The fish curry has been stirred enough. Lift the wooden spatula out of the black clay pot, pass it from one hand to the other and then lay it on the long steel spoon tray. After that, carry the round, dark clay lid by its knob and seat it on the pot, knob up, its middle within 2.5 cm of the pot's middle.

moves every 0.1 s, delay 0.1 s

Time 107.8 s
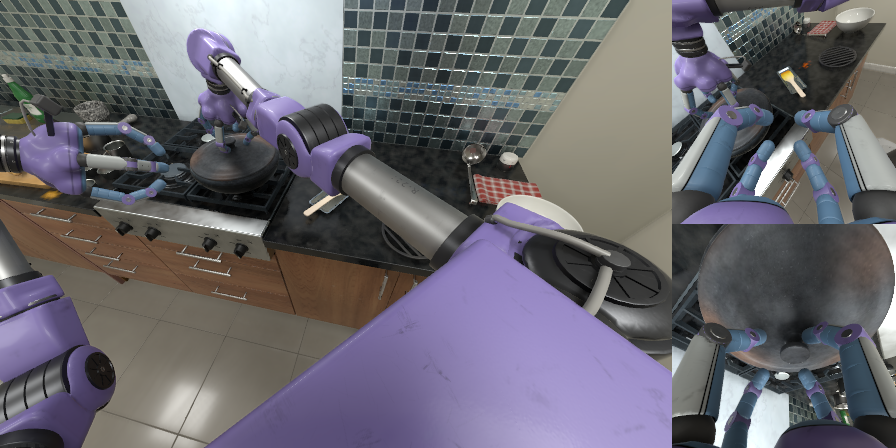C549 R414605439479594526403477505074t500453679i548500679m500546679r454500679 L402580363570550551571459443049t500535679i535500679m500466679r465500679

R499501501
Rt500501500
Ri497500500
hold
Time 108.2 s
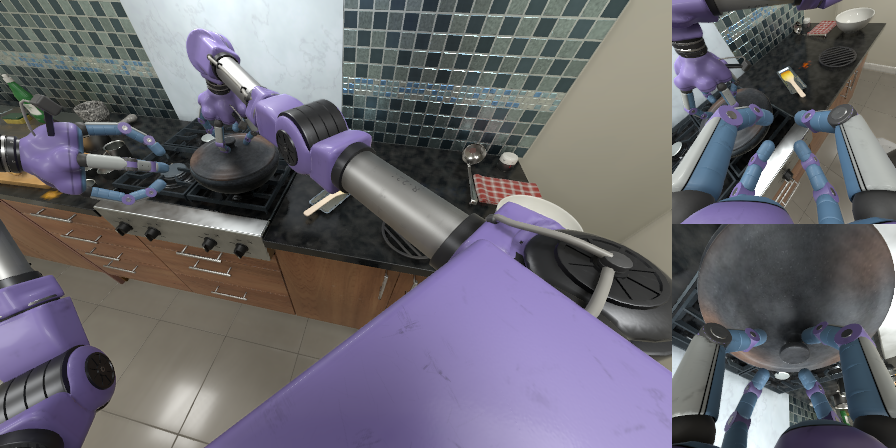C549 R413606440479594526403477505073t500454679i547500679m500546679r454500679 L402580363570550551571459443049t500535679i535500679m500466679r465500679

hold
R500499500i497500499
R500498499t500499500
R500497498
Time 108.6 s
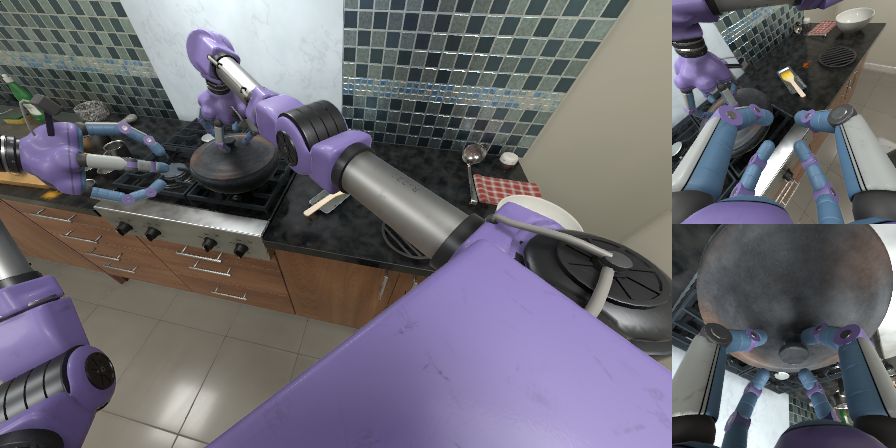C549 R413605439479594526403477505073t500454679i546500679m500546679r454500679 L402580363570550551571459443049t500535679i535500679m500466679r465500679

R500497496
R500496493i498500499
R500496492
R500496491i501500500
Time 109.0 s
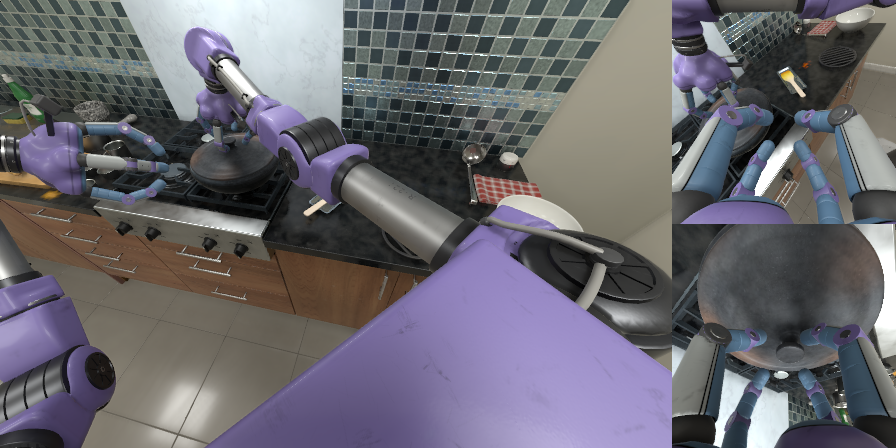C549 R413604437478594526403476505074t500453679i545500678m500546679r454500679 L402580363570550551571459443049t500535679i535500679m500466679r465500679

R500496491i502500501
R500498494
hold
hold
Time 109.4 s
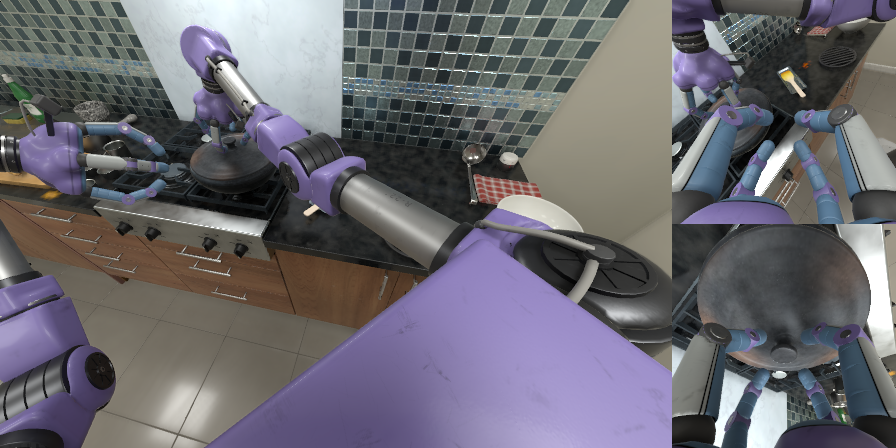C549 R413603434478594526403476505074t500453679i546500679m500546679r454500679 L402580363570550551571459443049t500535679i535500679m500466679r465500679

R500492500
R500485500
R500479500
R501479500
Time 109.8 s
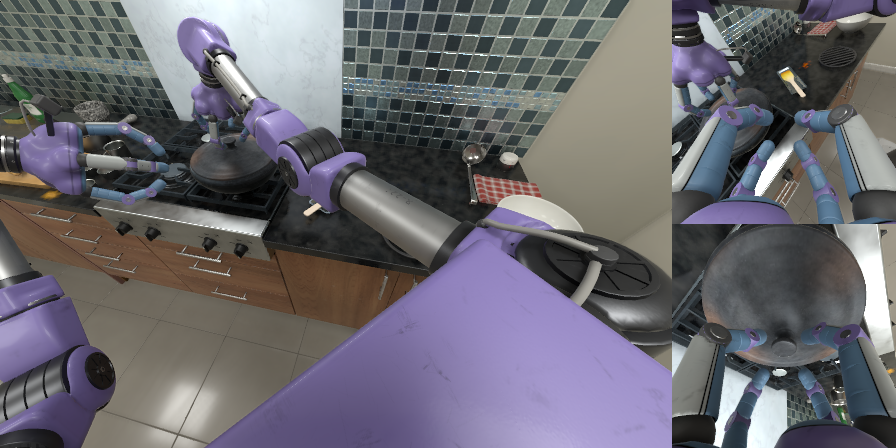C549 R413598434478594526403476505074t500453679i546500679m500546679r454500679 L402580363570550551571459443049t500535679i535500679m500466679r465500679

R504476499
R508477498
R516482499501500501500
R524490499502500502500
